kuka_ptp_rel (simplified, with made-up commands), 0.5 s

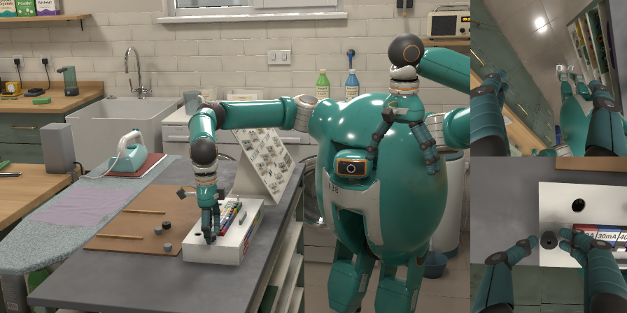R joints 94 52 -79 80 98 -85 -167, 536 -176 972, -1 2 -100, -82 -57 0, 33, tips 0 -26 145, 12 24 146, -12 24 147. L joints 118 81 -73 92 -63 113 -46, 409 305 1241, 0 0 -100, 0 -100 0, 126, tips 0 75 145, 12 -74 147, -12 -74 147. Torso joints 482. Base. Camera 1508 882 1647, -68 -67 -30, -69 72 -5

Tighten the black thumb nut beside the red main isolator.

R: PTP_REL {A1 0.05, A2 0.12, A3 -0.04, A4 0.37, A5 -0.27, A6 0.12, A7 0.77}
R: GRIP(19.0)
R: SET_thumb({thumb_x 0.0, thumb_y 7.1, thumb_z -0.5})
R: SET_index({index_x 0.0, index_y -4.9, index_z -0.1})
R: SET_middle({middle_x 0.0, middle_y -5.6, middle_z 0.1})
